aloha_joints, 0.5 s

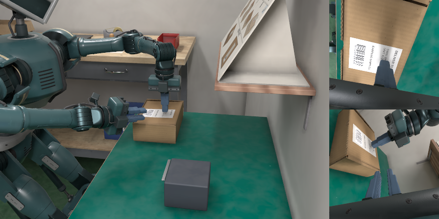R joints 107 67 -127 130 -35 -18 -136, 470 -119 130, 68 71 -20, 30 -1 96, 15. L joints 95 13 -88 72 93 -94 -31, 526 29 91, 1 0 -100, 100 -1 1, 0. Torso joints 274. Base. Camera 698 -1086 568, -14 91 -39, 99 15 -1
[1.657, 0.221, -1.538, 1.259, 1.628, -1.639, -0.540, 0.00, 1.873, 1.164, -2.215, 2.276, -0.605, -0.320, -2.381, 0.14, 0.274, 0.000, 0.000, 0.000]

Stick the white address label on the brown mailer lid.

[1.646, 0.263, -1.568, 1.380, 1.632, -1.602, -0.463, 0.00, 1.909, 1.189, -2.224, 2.257, -0.578, -0.257, -2.379, 0.14, 0.273, 0.000, 0.000, 0.000]
